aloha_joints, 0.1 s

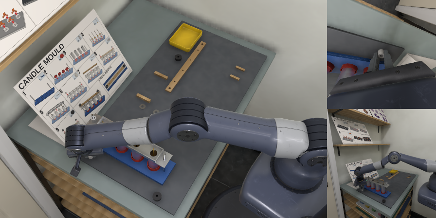R joints -35 82 26 -16 71 86, 648 341 28, 18 -19 -97, 73 69 0, 16. Torso joints 588. Base. Camera 102 642 1166, 34 -44 -83, -79 -62 1
[-0.609, 1.427, 0.452, -0.276, 1.236, 1.508, 0.15, 0.588, 0.000, 0.000, 0.000]

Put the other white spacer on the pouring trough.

[-0.610, 1.430, 0.446, -0.275, 1.240, 1.508, 0.10, 0.588, 0.000, 0.000, 0.000]
